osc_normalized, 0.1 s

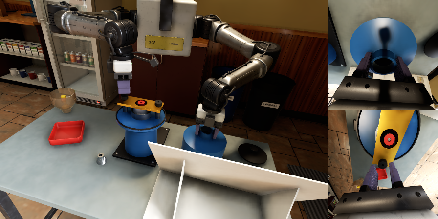R 580 -115 258, 0 0 -100, 98 21 0, 30. L 586 193 100, 0 0 -100, 22 98 0, 57. Camera 1156 25 552, -84 0 -54, -4 100 6

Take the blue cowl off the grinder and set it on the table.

[0.002, 0.000, -0.045, 0.000, 0.000, 0.000, 0.36, 0.000, 0.000, 0.000, 0.000, 0.000, 0.000, -0.61]
